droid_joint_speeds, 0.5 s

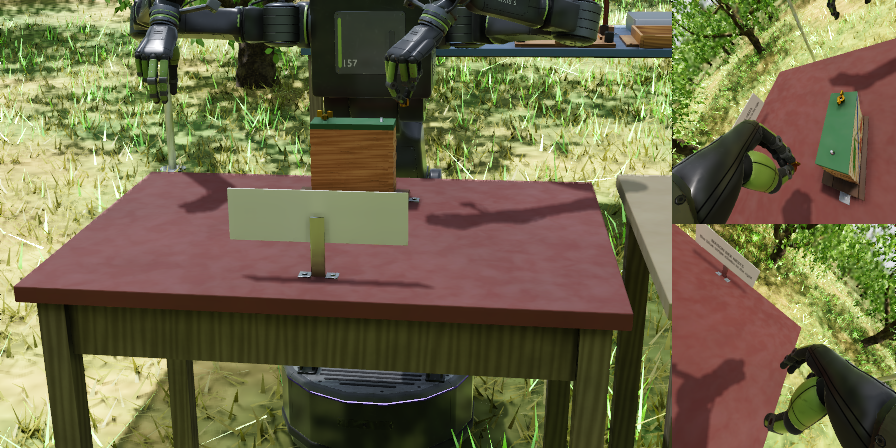R joints 100 87 -78 119 81 -77 32, 423 -382 222, 0 0 -100, 100 1 0, 69, tips 15 5 124, 23 89 126, 6 89 125, -10 40 66, -21 39 60. L joints 98 50 -78 112 91 -69 21, 459 112 230, -2 -2 -100, -71 70 0, 0, tips 15 -39 123, 24 -51 125, 7 -54 126, -10 -43 56, -22 -42 51. Torso joints 353. Base. Camera 2342 302 616, -93 -16 -32, -17 99 -2

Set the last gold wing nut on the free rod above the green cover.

[0.00, 0.00, 0.00, 0.00, 0.00, 0.00, 0.00, 0.28, 0.000, 0.000, 0.000, 0.000, 0.000, 0.000, 0.000, 0.000, 0.000, 0.000, 0.000, 0.000, 0.000, 0.000, 0.000, 0.16, -0.17, -0.08, 0.28, -0.40, -0.30, 1.12, 1.00, 0.002, -0.006, -0.002, -0.002, 0.001, -0.002, -0.001, 0.003, -0.003, 0.000, 0.000, 0.000, 0.000, 0.000, 0.000, 0.000, 0.000, 0.000, 0.000]
